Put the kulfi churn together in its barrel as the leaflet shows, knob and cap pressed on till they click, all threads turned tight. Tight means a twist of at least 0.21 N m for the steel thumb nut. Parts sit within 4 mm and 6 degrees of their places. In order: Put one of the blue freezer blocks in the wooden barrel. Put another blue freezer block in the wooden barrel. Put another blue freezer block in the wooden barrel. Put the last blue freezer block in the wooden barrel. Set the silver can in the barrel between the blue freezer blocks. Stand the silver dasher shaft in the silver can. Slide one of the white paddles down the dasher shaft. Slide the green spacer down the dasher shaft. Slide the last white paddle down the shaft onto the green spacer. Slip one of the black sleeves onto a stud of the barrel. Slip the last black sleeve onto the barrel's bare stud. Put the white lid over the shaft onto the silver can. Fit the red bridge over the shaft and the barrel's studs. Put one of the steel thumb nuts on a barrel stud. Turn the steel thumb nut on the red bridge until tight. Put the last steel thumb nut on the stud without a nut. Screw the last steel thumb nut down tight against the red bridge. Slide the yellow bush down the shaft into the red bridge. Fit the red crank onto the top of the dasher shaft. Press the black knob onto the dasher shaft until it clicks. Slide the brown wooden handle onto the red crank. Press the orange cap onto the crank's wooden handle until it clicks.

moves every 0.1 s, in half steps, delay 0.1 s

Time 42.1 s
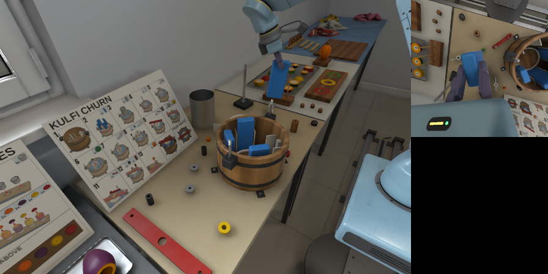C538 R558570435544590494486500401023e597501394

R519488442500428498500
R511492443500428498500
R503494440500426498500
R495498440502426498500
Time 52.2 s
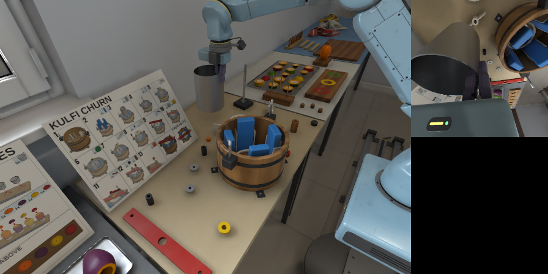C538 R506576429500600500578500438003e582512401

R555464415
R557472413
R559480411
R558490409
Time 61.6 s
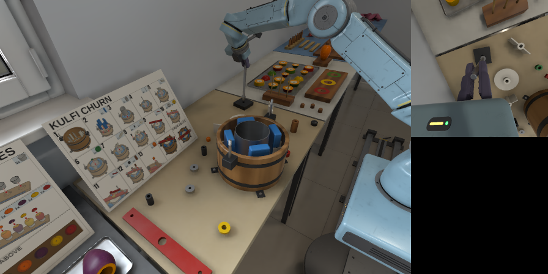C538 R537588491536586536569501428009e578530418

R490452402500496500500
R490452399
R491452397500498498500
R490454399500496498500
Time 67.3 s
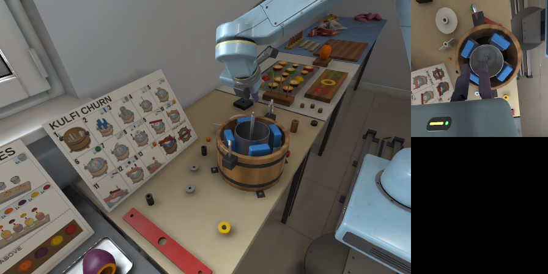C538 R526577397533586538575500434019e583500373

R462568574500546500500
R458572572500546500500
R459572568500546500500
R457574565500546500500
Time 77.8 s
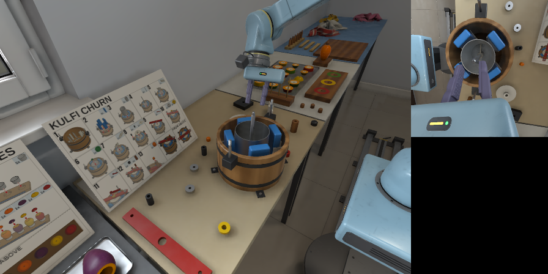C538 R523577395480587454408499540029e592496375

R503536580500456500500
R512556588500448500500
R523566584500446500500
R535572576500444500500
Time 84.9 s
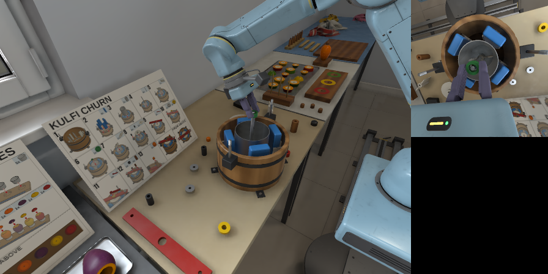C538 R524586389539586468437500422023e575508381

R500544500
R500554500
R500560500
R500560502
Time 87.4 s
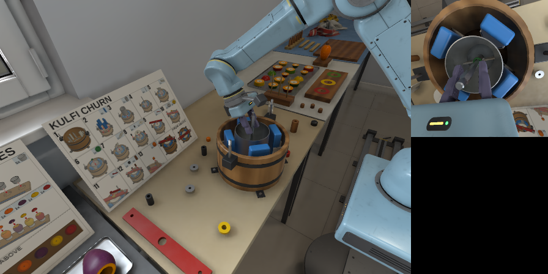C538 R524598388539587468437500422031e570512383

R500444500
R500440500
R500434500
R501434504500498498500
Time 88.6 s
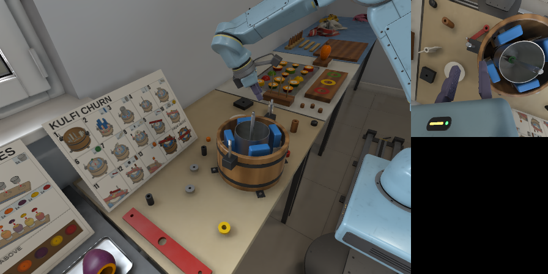C538 R537587415550586495491500400037e578508388

R551558589502430500500
R551558589502430500500e529498530
R549556586500430502500
R547558586500432502500
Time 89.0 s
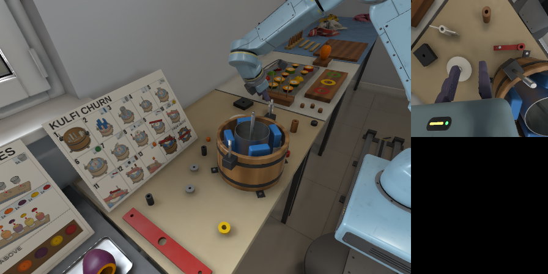C538 R548599435546586521542499409037e583508394

R547560584502430502500
R547560584502430502500
R546556578500434502500
R540550569500442502500
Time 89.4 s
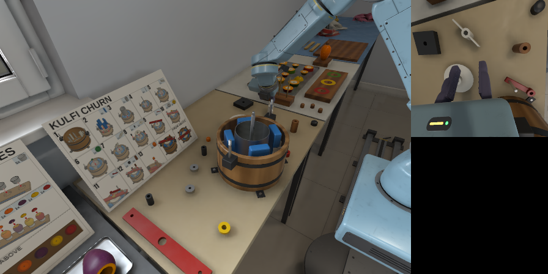C538 R558612453530586541581499442037e589508401

R531540551500458502500
R521526530500474502500
R510514514
R503504505
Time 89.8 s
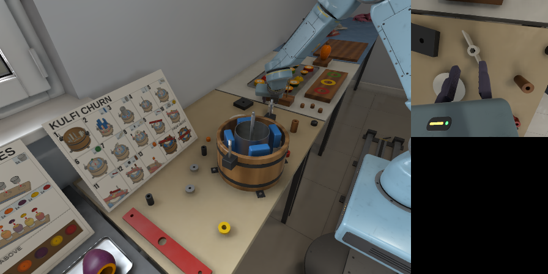C538 R564619463517587547594500467037e594510407

hold
hold
hold
R504518511
R507538520
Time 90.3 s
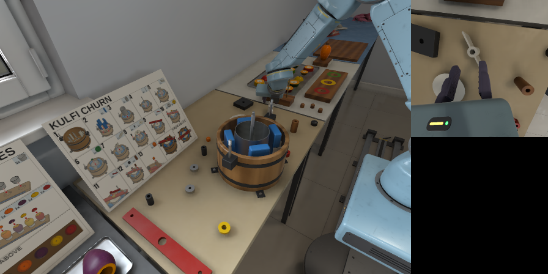C538 R564619463517587547594500467037e594510407

R508544524
R506538521
R505530517502500500500
R500520512
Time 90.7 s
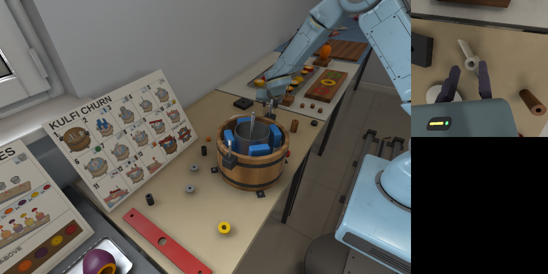C538 R566628468517587547594500466037e591516413

R497508506
hold
hold
R500500500500500500463
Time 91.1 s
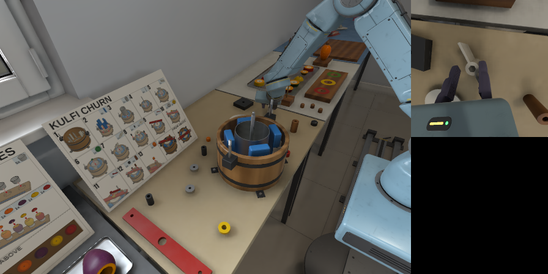C538 R565630470517587547594500466037e590518414

hold
hold
hold
hold
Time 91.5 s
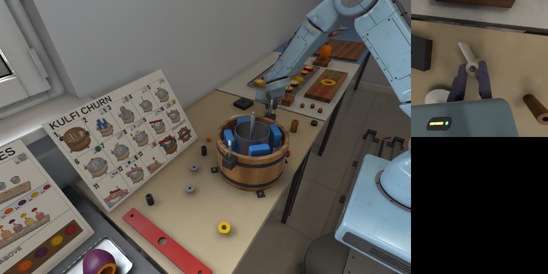C538 R565630470517587547594500466021e590518414

hold
hold
hold
R500478492500498500500
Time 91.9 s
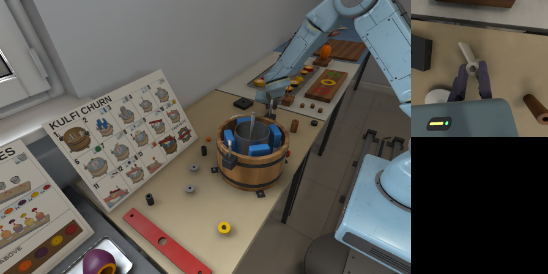C538 R565630470517587547594500466021e590518414

R495454483500496500500
R490430466500492500500e532452461
R485418450500490500500
R485408440500488500500
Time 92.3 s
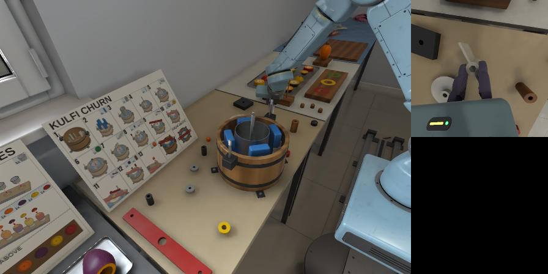C538 R564619464514587548596500471021e593512409

R484410436498488500500
R484412436498488498500
R482412434500488498500
R481416429500488500500
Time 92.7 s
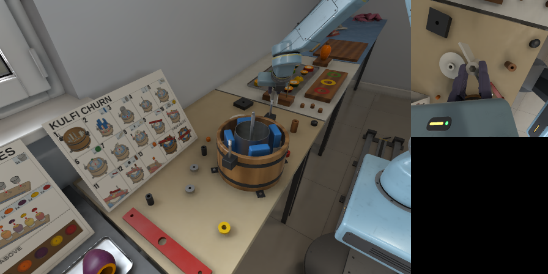C538 R560599450510586549598500480021e602499394

R479420427500488500500
R478426423500488500500
R475432416498488500500
R470440411498488500500
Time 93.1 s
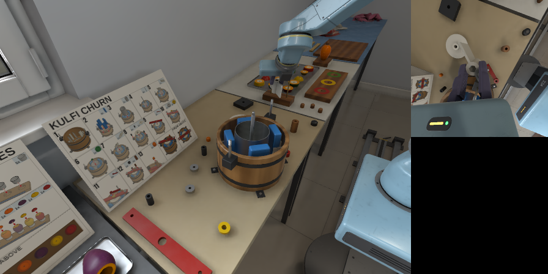C538 R555582434505586550599500489021e610491377

R460452411500486498500
R446464408500486498500
R441474412500488500500
R435480413500488500500
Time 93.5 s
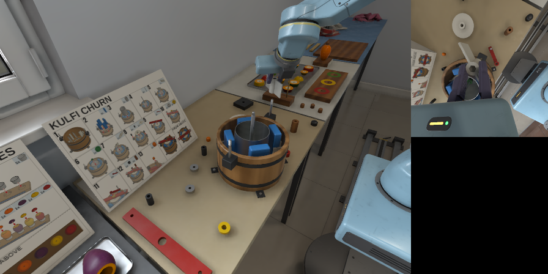C538 R546572414501586551600500499021e613488366

R433484412500488500500
R434490418498488500500
R438494427498490500500
R453498446500492500500
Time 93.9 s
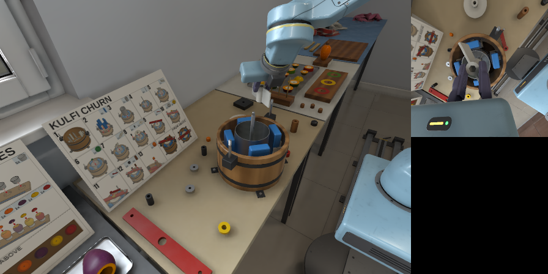C538 R532569395496587550600500508021e608489365

R468498465
R487498483500498502500
R497500495
hold
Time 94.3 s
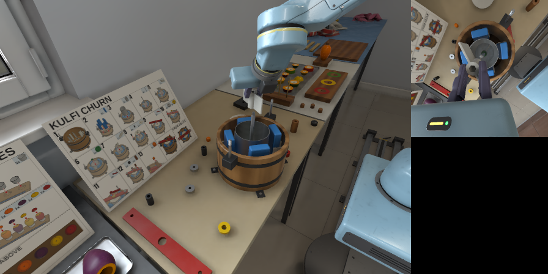C538 R526569389494586550599500511021e603490366

hold
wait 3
R504510509
R511522516
R511526516500502500500
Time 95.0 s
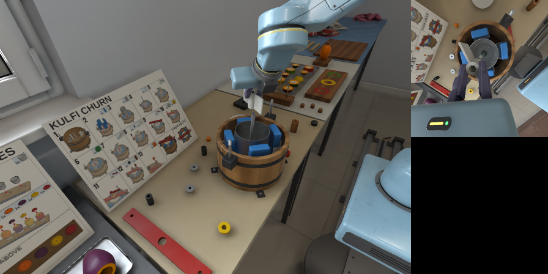C538 R526570390494586550599500511021e603490366

R508524510
R505522505e496502511
R502520500e493504513
R500518500
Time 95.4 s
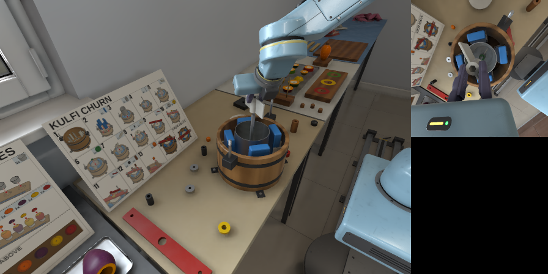C538 R528575392495586550599500510021e602491368

R500518500
R500522500
R500528498
R500538500
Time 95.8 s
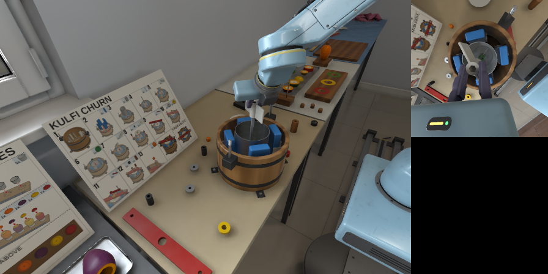C538 R528579392495586550599500510021e600492369

R500548500
R500556500
R500556500
R500556500
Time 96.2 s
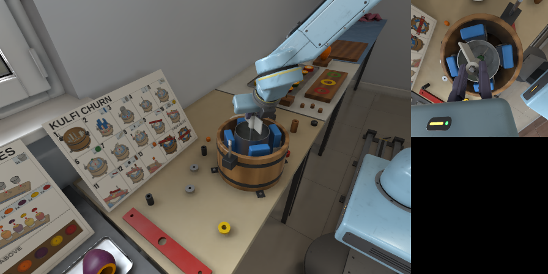C538 R528590392495586550599500510021e595494372

R500556500
R500550500
R500540500
R500528500
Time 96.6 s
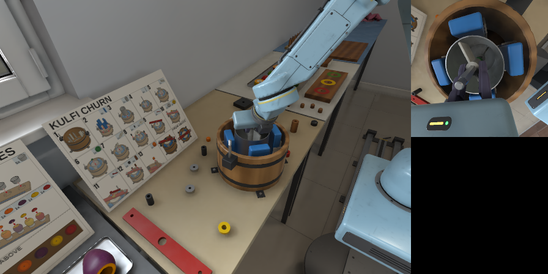C538 R528601392495586550599500510021e587499376

R500518500
R500510500
hold
hold
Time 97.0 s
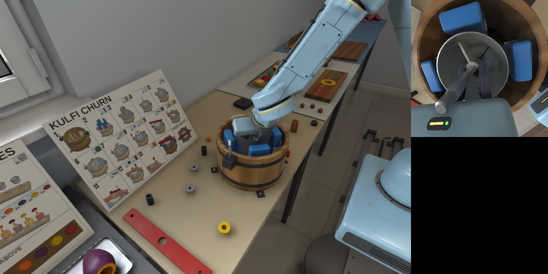C538 R528606392495586550599500510021e584500377

hold
R500500500500500500510
R500500500500500500508
hold
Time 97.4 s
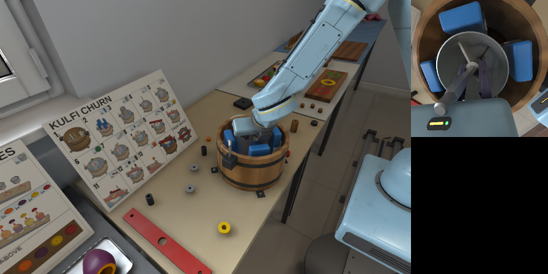C538 R528606392495586550599500510023e584500377

hold
hold
hold
R502484500
R504468501
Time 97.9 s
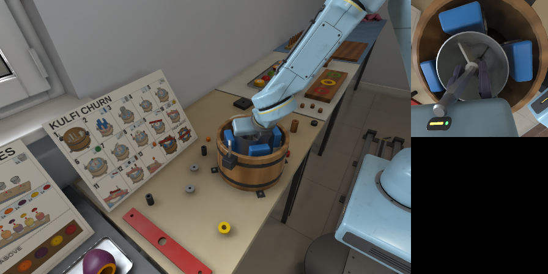C538 R528606392495587550599500510029e584500377

R504454501
R502446500
R500430500
R500416500
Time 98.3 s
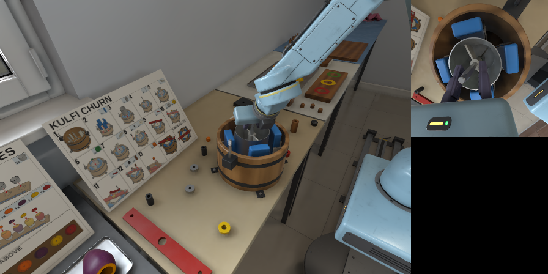C538 R529595392495587550599500511029e591496374

R500416500
R500426500
R500446500
R500466500
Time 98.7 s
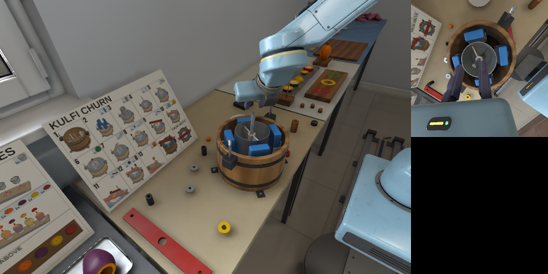C538 R529578392494587550599500511029e601491368

R500484500
R500494500
hold
hold
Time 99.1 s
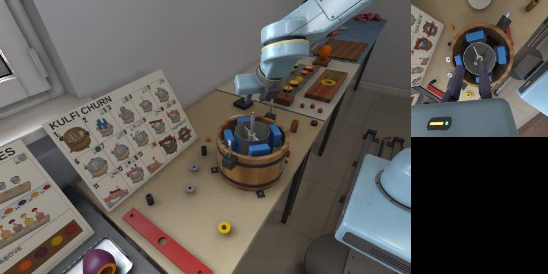C538 R529574392494587550599500511029e603490367

hold
B500506500
B500517500
B500530500
B499541500
